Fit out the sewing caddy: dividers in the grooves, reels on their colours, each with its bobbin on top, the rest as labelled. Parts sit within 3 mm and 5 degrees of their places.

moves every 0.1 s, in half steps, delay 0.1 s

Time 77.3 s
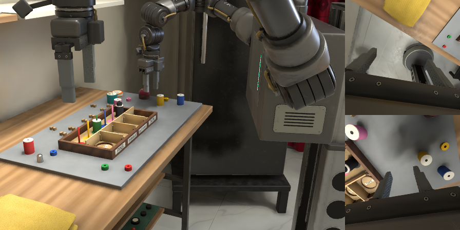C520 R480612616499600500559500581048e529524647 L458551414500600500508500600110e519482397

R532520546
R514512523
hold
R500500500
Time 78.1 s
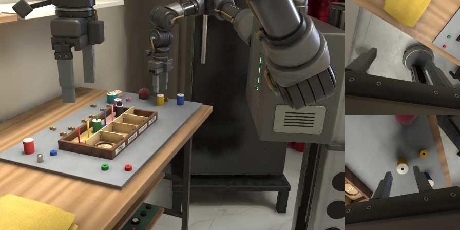C520 R488616627500600500559500581048e538528654 L458550414500600500508500600110e519482397

R502548499
R500540500
R500524500
hold
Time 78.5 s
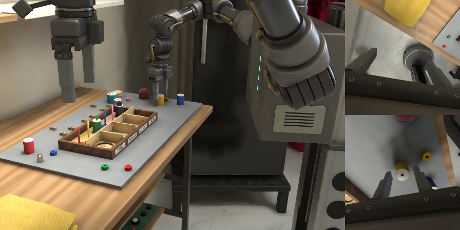C520 R488624627500600500559500581048e537531654 L458551414500600500508500600110e519482397

hold
R500498500500500500460
R500498500500500500460
R500500500500500500460
hold
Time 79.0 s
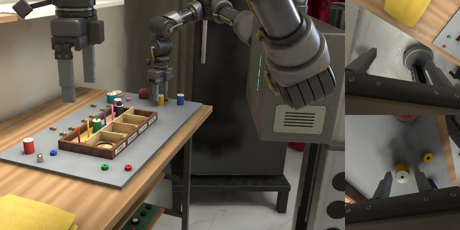C520 R488625627500600500559500581041e536532654 L458551414500600500508500600110e519482397

R502500499500500500466
hold
R500496500
R496480495
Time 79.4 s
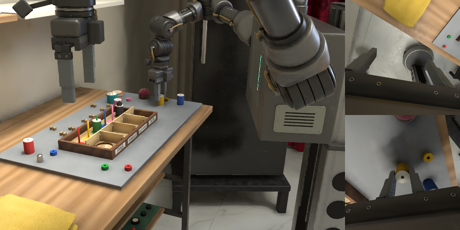C520 R488625627500600500559500581029e536532654 L458551414500600500508500600110e519482397

R491464486
R476454462
R462454437e449462460
R446458415e431458445
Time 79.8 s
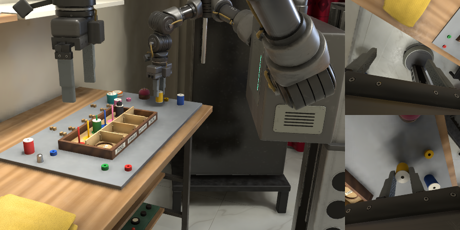C520 R486620624499600500559500581029e535529652 L458550414500600500508500600110e518482397

R441466408e426464438
R443472405e427472434
R443476407e427478428
R441480406e430482424
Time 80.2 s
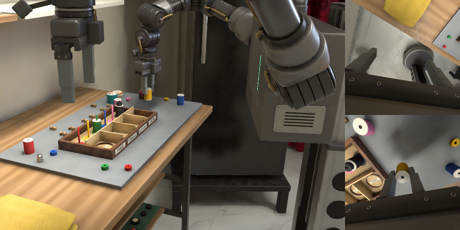C520 R473612603500600501559500581029e516520636 L458551414500600500508500600110e518482397

R440480404e433486421
R440482402e438488417
R440484404e441492412
R440486404e443496407
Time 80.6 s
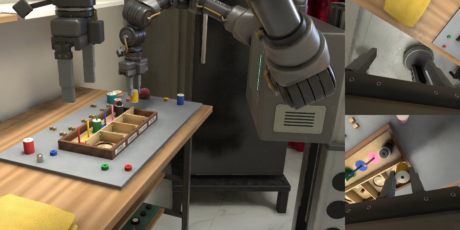C520 R463608586500600500559500581029e506518624 L458551414500600500508500600110e518482397

R441488406e449498405
R440490404e453500400
R440492404e458502396
R440494402
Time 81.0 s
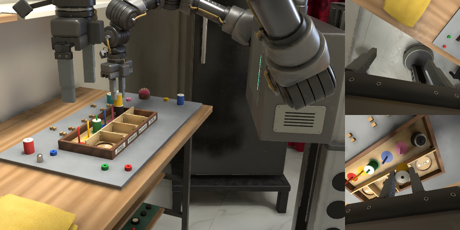C520 R449605564500600500559500581029e494518598 L458551414500600500508500600110e519482397

R440494404
R443498405
R447502412
R457508430
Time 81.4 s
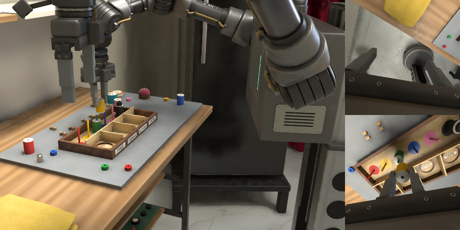C520 R437605545500600500559500581029e488521574 L458551414500600500508500600110e518482397

R469510453
R484508478
hold
hold
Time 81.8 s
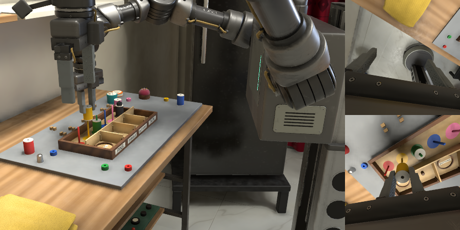C520 R432606536500600500559500581029e487525564 L458551413500600500508500600110e518482397

hold
hold
R499502503
R499506503
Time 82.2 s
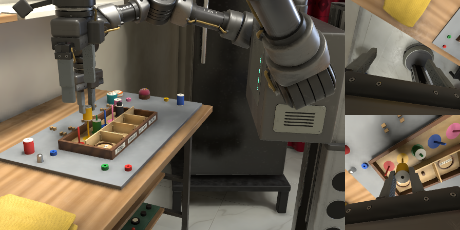C520 R432606536500600500559500581029e487525564 L458551414500600500508500600110e518482397

R499514503
R501526502
R500548500
R500566500
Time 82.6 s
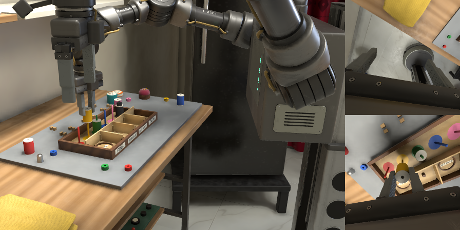C520 R432609536500600500559500581029e487527564 L458551414500600500508500600110e518482397

R500570500
R500558500
R500532500
hold
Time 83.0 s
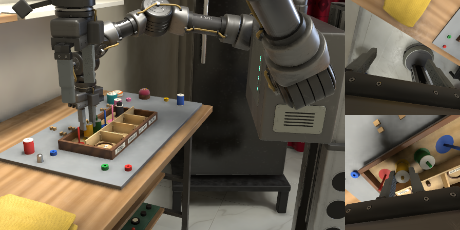C520 R432623536500600500559500581029e485536565 L458551414500600500508500600110e518482397

hold
R500502500
hold
R500502500499500498510
R500502500500500500508
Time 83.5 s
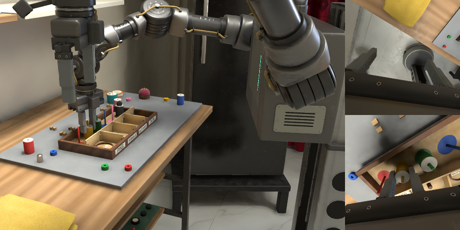C520 R432623536500600500559500581029e485536565 L458551414500600500508500600110e518482397

hold
hold
R501486502
R501462502
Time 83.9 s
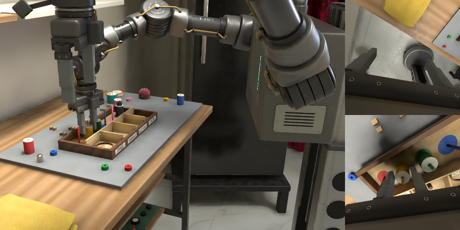C520 R431624536500600500559500581037e485536565 L458551414500600500508500600110e518482397

R500440500
R502428499
R510438511500500500511
R528454533
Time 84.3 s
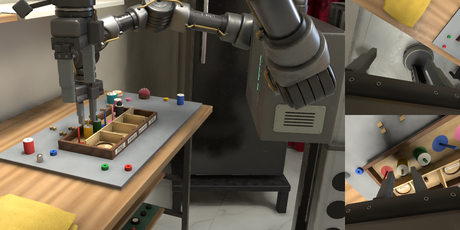C520 R431614536500600500559500581037e486530565 L458551414500600500508500600110e518482397

R547474558e513458595
R565484579e520464622
R575492591e530470631
R578498594
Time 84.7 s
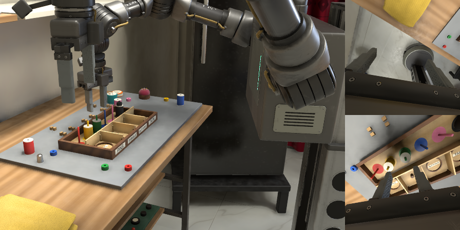C520 R440607546499600500559500581048e489521582 L458551414500600500508500600110e518482397

R578500592
R578502592
R578502594
R578504594499500498500
